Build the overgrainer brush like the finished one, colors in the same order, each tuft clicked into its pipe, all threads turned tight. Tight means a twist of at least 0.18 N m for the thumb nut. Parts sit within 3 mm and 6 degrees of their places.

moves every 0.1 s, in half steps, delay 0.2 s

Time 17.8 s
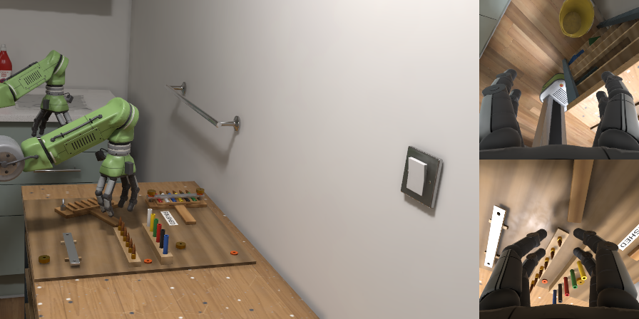C516 R432655645500600500563500577032t518477650i518525650m482528651r482472651e366619614 L353646776500600500590500456126t518574647i518426647m482426647r482574647e311605714

Rm500494497
hold
R498502498
R498514498
R500528500e496512498
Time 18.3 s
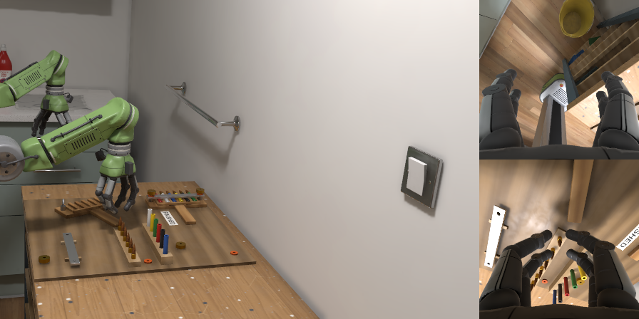C516 R432656645500600500563500577019t518482647i518518647m482520647r482480647e366619614 L353646776500600500590500456126t518574647i518426647m482426647r482574647e311605714

R498536500e494510499
R498536500e494514499
R498530498
R498522498
R500512498
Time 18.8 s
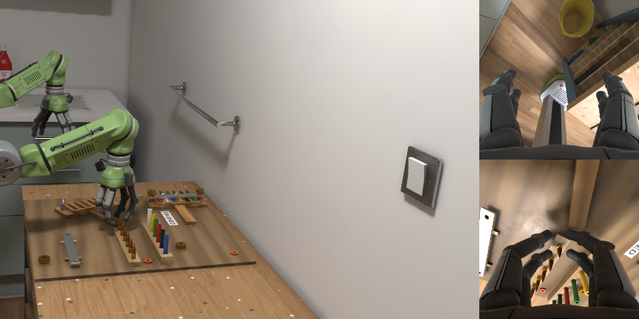C516 R432665646500600500563500577019t518482647i518518647m482520647r482480647e365623613 L353646776500600500590500456126t518574647i518426647m482426647r482574647e311606714

hold
hold
hold
Rm500482496r500518496
Rm500478491r500522491
Rm500479490r500521490
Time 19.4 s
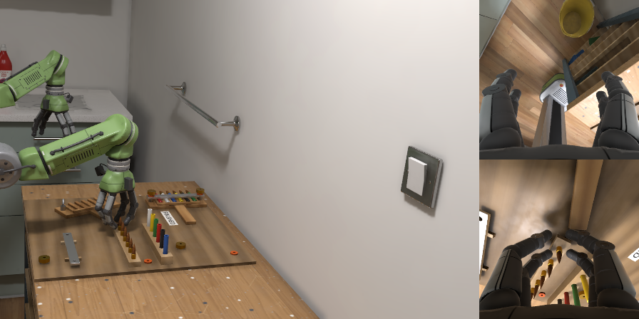C516 R432666646500600500563500577019t518482647i518518647m482516646r482483646e365624613 L353646776500600500590500456126t518574647i518426647m482426647r482574647e311606714

Rm500479489r500521489
Rm500480489r500520489
Rm500480489
Rr500520489
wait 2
R498478498
R498454498
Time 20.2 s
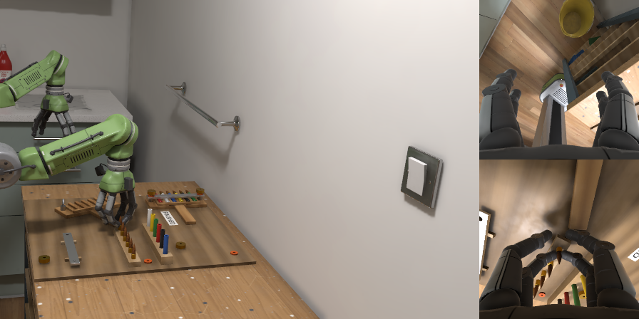C516 R432666646500600500563500577019t518482646i518518647m482509644r482490644e365624613 L353646776500600500590500456126t518574647i518426647m482426647r482574647e311606714

R498434498
R504424500
R525428507
R548442517
R561470523
